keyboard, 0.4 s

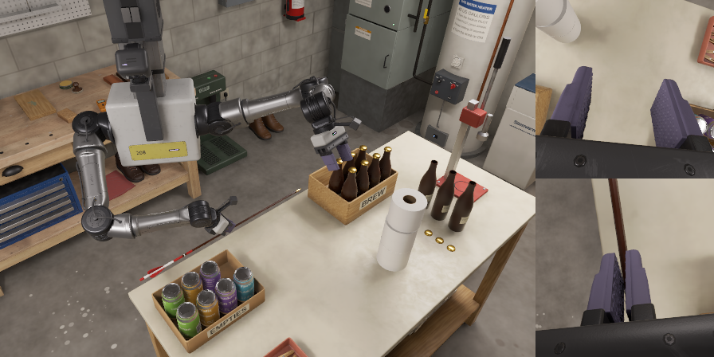R -149 1179 1124, 50 77 40, 63 0 -78, 7. L 206 793 1015, 42 81 -42, -70 0 -71, 54. Base. Camera 1264, 0 65 76, 100 1 0

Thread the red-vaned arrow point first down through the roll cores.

R> a1 r94 s8 x7
